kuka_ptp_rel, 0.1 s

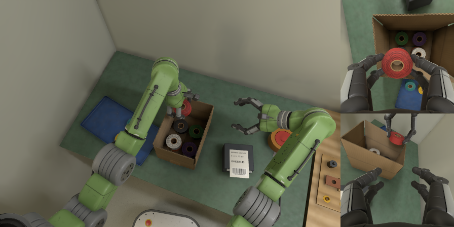R joints 31 9 70 28 115 -142 32, 577 -260 1114, 26 79 -56, 90 0 43, 66, tips 19 -41 147, 18 41 147, -18 41 147, -18 -41 146. L joints -22 25 65 23 59 -135 63, 594 -43 1087, 6 -17 -98, -97 21 -9, 56, tips 18 36 146, 18 -36 146, -18 -34 146, -18 33 146. Torso joints 775. Base. Camera 189 -119 1901, 41 13 -90, 16 -98 -6

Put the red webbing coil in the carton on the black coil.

R: GRIP(66.5)
L: PTP_REL {A1 -0.64, A2 -0.59, A3 -2.60, A4 0.83, A5 -3.30, A6 2.06, A7 -1.31}
L: GRIP(40.6)
